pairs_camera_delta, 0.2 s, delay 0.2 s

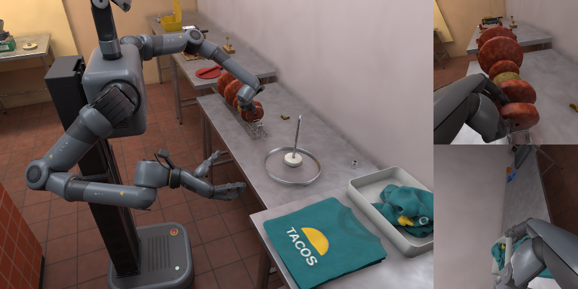R 34 73 849, 83 -41 37, 54 77 -34, 96, tips 17 -13 122, 29 106 123, 6 107 125, -18 107 121. L 191 -184 1621, 48 57 67, 46 49 -74, 6, tips 16 -30 123, 25 -61 125, 6 -43 69, -13 -40 61. Base. Camera 1775, -2 -79 -61

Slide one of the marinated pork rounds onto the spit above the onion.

R: position x=-1 y=+0 z=+0 | L: position x=-9 y=-66 z=-56 rotation rx=-0.4 ry=-0.2 rz=-0.5 grip=-6 thumb thumb_x=+3 thumb_y=-16 thumb_z=-4 index index_x=-1 index_y=+17 index_z=-7 middle middle_x=+0 middle_y=+0 middle_z=-3 ring ring_x=+0 ring_y=+0 ring_z=-3 | base forward=+0 left=+0 turn_left=+0.0
